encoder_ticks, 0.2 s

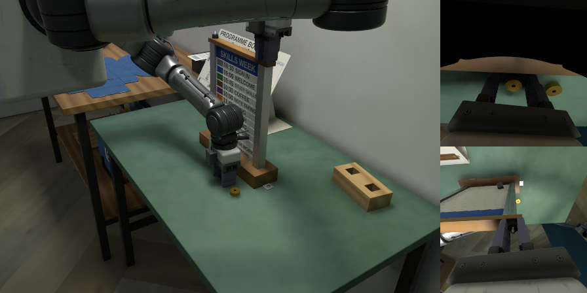R joints 94 35 -94 112 93 -87 69, 472 -118 1075, 0 0 -100, 12 -99 0, 17. L joints 52 5 -98 82 53 -76 77, 390 -69 732, 0 0 -100, -13 -99 0, 50. Torso joints 380. Camera -94 -813 1337, 46 73 -50, 85 -53 1
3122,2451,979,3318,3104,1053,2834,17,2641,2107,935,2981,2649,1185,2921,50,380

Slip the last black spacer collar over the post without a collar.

3122,2451,978,3318,3103,1054,2834,50,2641,2107,935,2981,2649,1185,2921,10,380
